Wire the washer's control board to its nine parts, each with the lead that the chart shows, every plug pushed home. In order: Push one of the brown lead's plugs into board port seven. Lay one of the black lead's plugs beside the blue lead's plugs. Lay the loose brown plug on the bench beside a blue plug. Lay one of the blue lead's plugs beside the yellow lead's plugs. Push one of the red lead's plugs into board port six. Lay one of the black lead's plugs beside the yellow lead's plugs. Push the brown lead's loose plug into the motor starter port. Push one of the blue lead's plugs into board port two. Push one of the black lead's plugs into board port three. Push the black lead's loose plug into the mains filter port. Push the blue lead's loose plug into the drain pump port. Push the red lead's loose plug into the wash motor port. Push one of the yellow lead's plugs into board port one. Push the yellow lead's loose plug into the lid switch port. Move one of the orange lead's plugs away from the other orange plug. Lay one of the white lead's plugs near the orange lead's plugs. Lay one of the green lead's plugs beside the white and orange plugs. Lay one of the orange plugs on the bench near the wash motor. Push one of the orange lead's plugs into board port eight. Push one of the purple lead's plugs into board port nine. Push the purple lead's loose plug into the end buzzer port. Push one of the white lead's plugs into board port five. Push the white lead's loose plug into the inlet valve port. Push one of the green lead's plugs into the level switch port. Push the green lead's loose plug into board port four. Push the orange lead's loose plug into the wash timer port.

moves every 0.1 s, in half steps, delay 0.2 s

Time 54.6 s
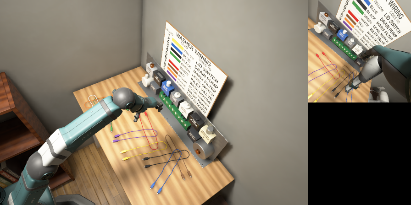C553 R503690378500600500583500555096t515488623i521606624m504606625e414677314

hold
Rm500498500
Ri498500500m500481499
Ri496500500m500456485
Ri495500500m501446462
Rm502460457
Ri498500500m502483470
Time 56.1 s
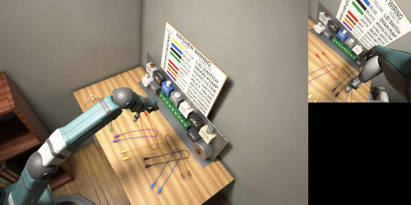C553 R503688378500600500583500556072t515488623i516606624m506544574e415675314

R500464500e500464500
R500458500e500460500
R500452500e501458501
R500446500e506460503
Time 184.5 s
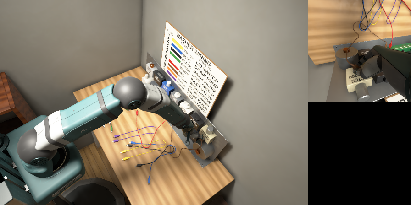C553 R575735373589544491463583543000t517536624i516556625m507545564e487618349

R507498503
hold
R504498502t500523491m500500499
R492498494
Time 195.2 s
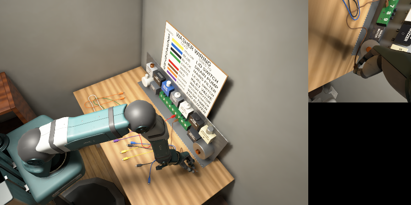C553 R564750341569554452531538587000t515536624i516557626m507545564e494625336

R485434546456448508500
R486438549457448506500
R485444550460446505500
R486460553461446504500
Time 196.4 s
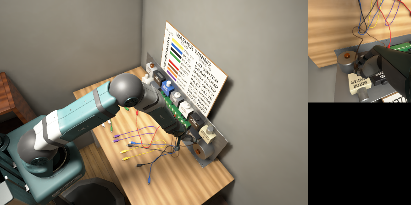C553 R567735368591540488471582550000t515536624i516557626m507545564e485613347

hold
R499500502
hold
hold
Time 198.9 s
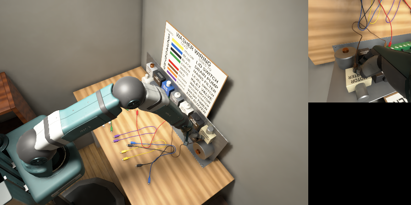C553 R574735373590543490465582545000t517537624i516556626m507545563e487618349

R502500501t501518493i503480491
R500500500t500507498i501493498
Rt500499500i498501500
Rt499497500i495503500
R503502499t500495499i499504499
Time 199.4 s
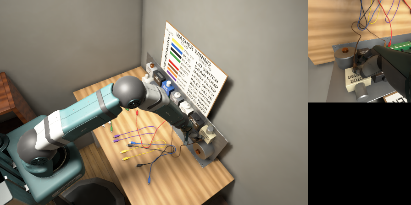C553 R574734373590543490465582545001t518536624i520558626m507545563e487618349

Rt499493500i498507499m500499505
Rt498495500i498506499m500499506
Rt498498501i498503500m500500506
R496498498t499500500m500501504
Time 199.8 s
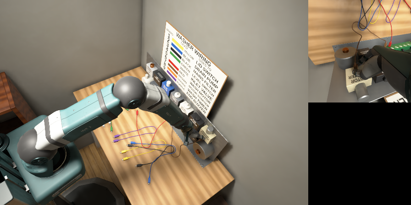C553 R575735373590543490465582545008t517531624i517562625m507545564e487618349

R482492496i500499500m500501503
R465486490
R450480483m499500502
R444480474
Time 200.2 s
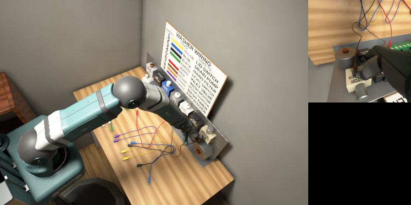C553 R572734372589544490465582545011t515529624i515565625m507545571e485615349

R434480456500504500500
R425482443502508501500m500499501
R419484438509520504500
R424492440517534506500t500497500i500503500m500499501
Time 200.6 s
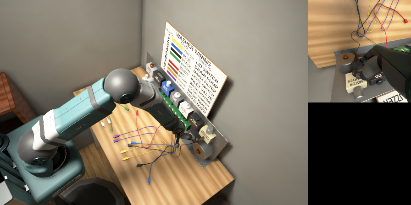C553 R561730367589543489466582546011t515529624i515565625m506545572e481608346

R444500454525546507500m500500501
R463508470532554508500m500500501
R473510478536558508500
R474510481536558508500
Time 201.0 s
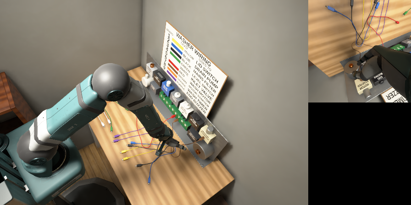C553 R546728355584548475475575561014t515527624i516567625m506544573e476599342

R474508481536558508500
R474510479536558508500
R474510479536558508500
R474510479536556508500
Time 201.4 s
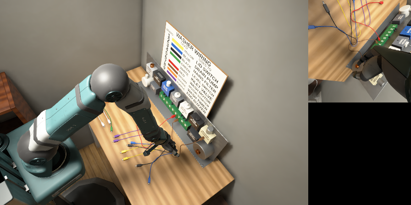C553 R538731350564564456506552585015t515526624i516568625m506544574e476598340

R475508477534556507500
R475508477535556505500
R475508477537558506500
R476510476537558506500
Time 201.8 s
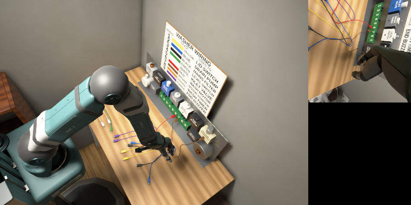C553 R533733345544577453536533587015t515526624i516568625m506544574e476598338

R476510476535556505500
R474510475536556504500
R474510475536558504500
R475510473536558504500
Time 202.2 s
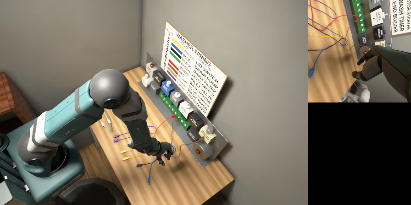C553 R527736341522590461569514571015t515526624i516568625m506544574e477598334

R475510473536556504500
R473510472537556502500
R472510471537556502500
R472512471538556500500
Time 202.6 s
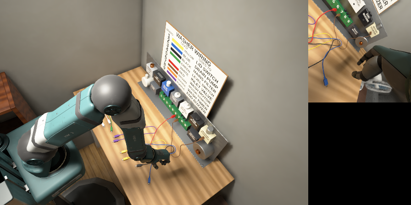C553 R521738337507598481592501539015t515526624i516568625m506544574e478599330

R472514471538556500500
R472518471536556499500
R473532474534552498500
R475548477531546499500
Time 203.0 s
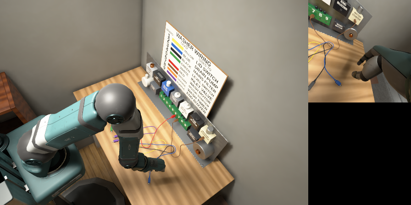C553 R514741332504599509600496493015t515526624i516568625m506544574e482603324

R485552484520530500500
R493546492507512499500
R497526496
R499510497500500500500
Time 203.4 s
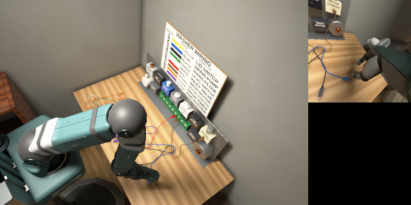C553 R510749329509596525594500467015t515526624i516568625m506544574e489612322

hold
hold
hold
hold
hold
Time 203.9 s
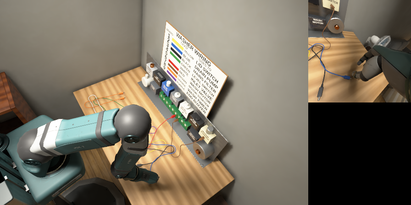C553 R510753328510596526594500465015t515526624i516568625m506544574e491616321

R502520505493490501500
R501544512486478502500
R501566516480468506500
R501576516478466505500
R500576513485474504500
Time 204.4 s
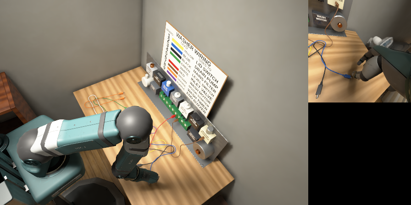C553 R510759329506598520597499475015t515526624i516568625m506544574e494623323

R499564506492486503500
R499548502
R499532502t500505500i500496500
R500516500
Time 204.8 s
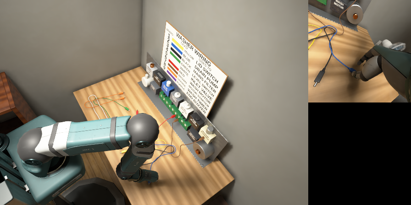C553 R510774331501599510600500491015t515526624i516568625m506544574e499636325

R500506500i500495500
Rt500504500i500495500
Ri500495500
Rt500503500i500495500
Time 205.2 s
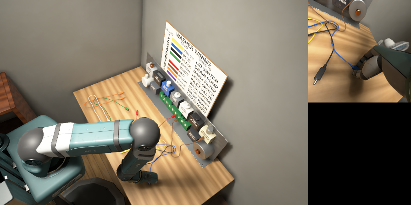C553 R510777331501599510600500491008t515531624i516563625m506544574e499639326

Rt500504500i501495500
Ri501495500
Rt500502499i500497499
Rt500507497i501491496m500500498
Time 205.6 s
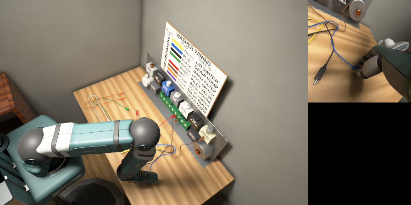C553 R510777331501599510600500491003t515534624i516559626m506544574e499639326

Rt501513495i502486494m500500497
Rt501515495i502486495m500500497
Rt502515495m500500497
Rm500500497
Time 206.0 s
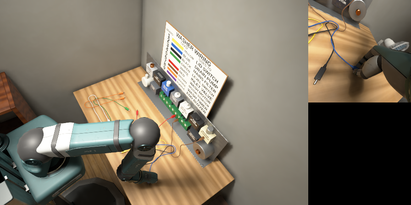C553 R510777331501599510600500491001t515534624i516556625m506544572e499639326

Rm500500497
Rm500500497
hold
Rm500500497
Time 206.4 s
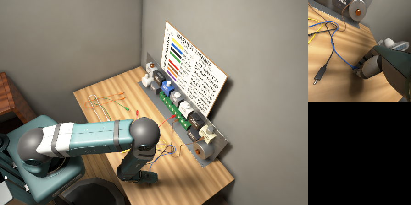C553 R510777331501599510600500491000t515535624i516556625m506544567e499638326

hold
Rt502513496i502489495m500500497
R500500500496494500500t501510497i501491497m500500497
R502500501491486500500t501508498i501493498m500501498
R503500504485478499500t501507498i501494498
R503502504480472500500t501506498i501495498
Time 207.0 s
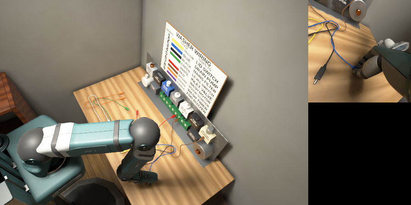C553 R510777331501600509600500492001t515534624i516556625m506544564e499638326

R503502504478470499500
R502500505479468497500t500505499
R502500505479468497500i501495499m500499501
R500502504480468495500
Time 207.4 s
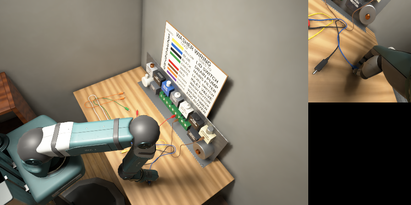C553 R511777331501600495599500514002t516534624i516557625m506545563e499637328

R500502504479470492500i500496499m500499502
R498502504479470492500t500504499
R500502504479470492500
R499502506480470491500m500500501
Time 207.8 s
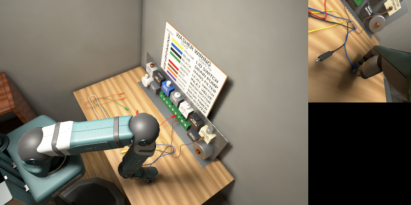C553 R511777332508598481593499536002t516534624i516557626m506544564e499638330

R497502505479470488500
R496504503480472486500
R496504503478472485500
R496504503479472484500
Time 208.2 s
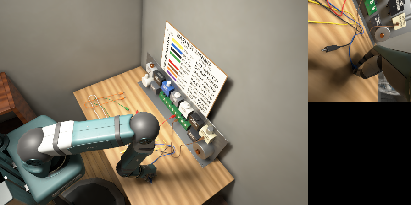C553 R511777332521593469583500555002t516534624i516557626m506544566e499641332

R496504503480474482500
R496504503481476480500
R496504503480476477500
R496504503480478477500
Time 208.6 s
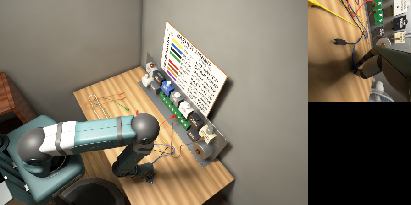C553 R511777332538584461571500570002t516534624i516558626m506544566e500648335

R496506503484484482500
R497508501489488486500
R499508502493494490500
R500506500
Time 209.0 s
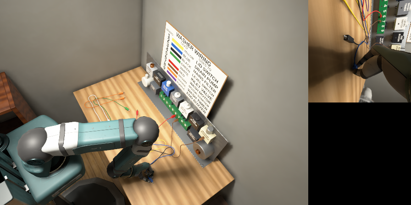C553 R511777333554573458562500579002t516534624i516558626m506544566e500654336

R500504500500500500500
Rt500505499i501494498
hold
hold
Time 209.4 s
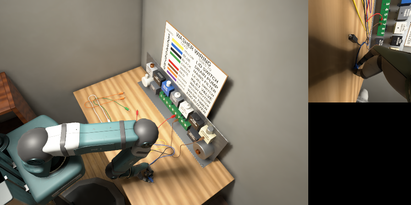C553 R511778333558569457559500581001t515535624i516557626m506544566e500657336

Rt500506498i501492497m500500501
Rt502514495i503485494
Rt503522491i505477489m500501500
R500500500t503523490i505475488m500501498
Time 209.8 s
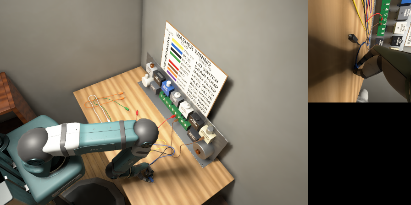C553 R511778333558569457559500581000t515536624i516557625m506544566e500657336

R498482504499498502500
R495458511497496501500m500500498
R488434525494488504500m500500498
R482420542489478504500
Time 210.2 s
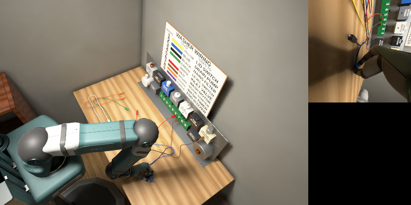C553 R511776333558569457558501581000t515536624i516557625m506545565e500653337

R478424565487470505500
R478436580485464504500
R480448594485460504500
R483460602488460503500
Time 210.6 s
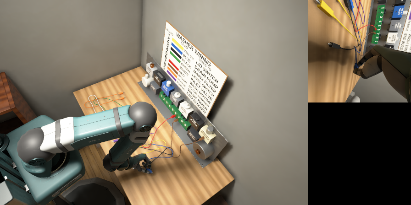C553 R508762342562568461547507588000t515536624i516557625m506545563e496639345

R485470608488460501500
R484474610488460501500
R485476612488462503500
R489476612488462501500
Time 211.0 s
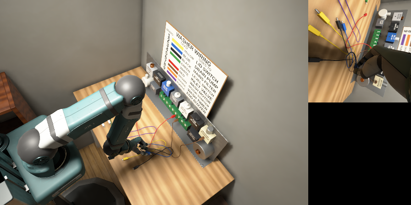C553 R505753363571566474520518596000t515536624i516556625m506545563e486625360

R491478613487464500500
R493480614485464499500
R495482615485464499500
R497484616483466499500
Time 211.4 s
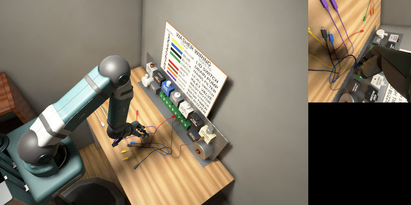C553 R503748389576564489490529595000t515536624i516556625m506545563e470614372

R498486616483466499500
R499490615484468497500
R497496614484468497500
R500504613482468496500
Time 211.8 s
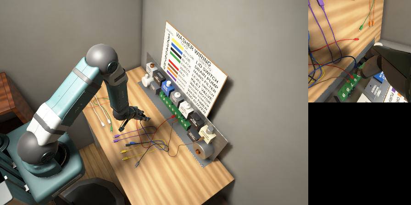C553 R503744413579562500468541585000t515536624i516556625m506545563e462611378

R515516600486476498500
R531530581492486498500
R545538563496496500500
R553540551t505524490
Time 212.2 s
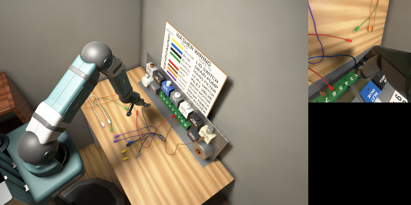C553 R506746435579560508454551573000t515536624i516556625m506545563e460618384

R555540543500504500500
R553540538
R542538528501504498500
R528532520
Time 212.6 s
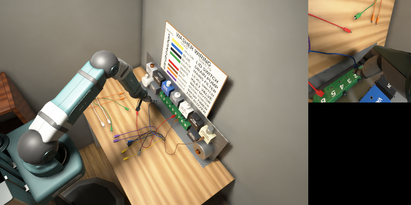C553 R518755445579561506454552572000t515536624i516556625m506545563e465632387

R516528512
R510526507
R503518504
hold
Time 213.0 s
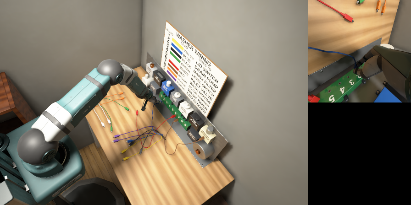C553 R523761449580560506455552573000t515536624i516556625m506545563e466639388

hold
hold
hold
hold
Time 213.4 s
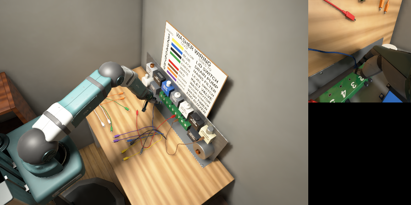C553 R524763449580560506455552573000t515536624i516556625m506545563e467641389

hold
hold
R500500500496498500500
R503500499490494502500
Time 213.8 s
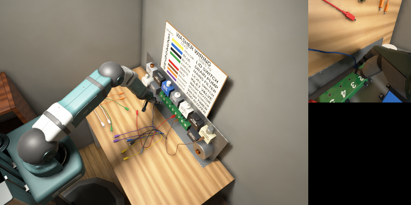C553 R524763449580560506455552573000t515536624i516556625m506545563e467641389

R503500499488492501500
R502500501491492500500
R502500501
R504500502497498501500
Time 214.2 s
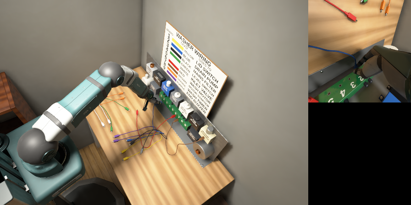C553 R524763449579561506452556567000t515536624i516556625m506545563e467641389

R505500503
R507500503
R507500503
R507500503500502500500
